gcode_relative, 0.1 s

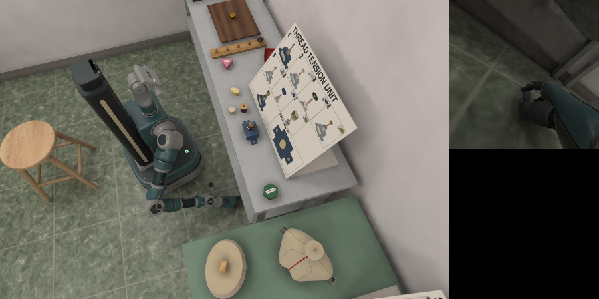R 230 -462 -8, 26 -11 -96, 86 -43 28, 0, tips 32 78 95, 29 110 121, 5 40 64, -10 38 58, -22 37 55. Base. Camera 0 -874 1690, 20 40 -89, 85 -52 -5

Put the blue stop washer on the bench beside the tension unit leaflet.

G91 G1 X-6.2 Y-1.3 Z-0.1
